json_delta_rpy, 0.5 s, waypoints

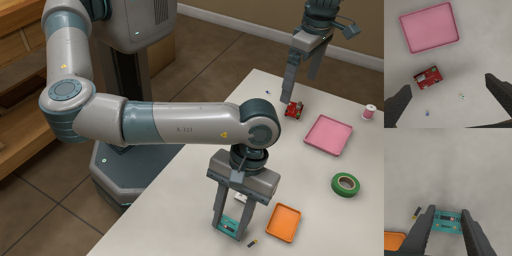R 735 -336 30, 5 -25 -97, -98 -20 0, 45. L 647 64 137, 0 0 -100, 0 -100 0, 128. Camera 919 -642 665, -49 52 -70, 73 69 0

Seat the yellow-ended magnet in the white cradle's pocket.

{"right": {"position": {"x": 29.8, "y": 6.3, "z": 19.9}, "rotation": {"roll": -0.1, "pitch": 0.0, "yaw": 32.6}}, "left": {"position": {"x": -0.1, "y": 0.1, "z": 0.0}}}
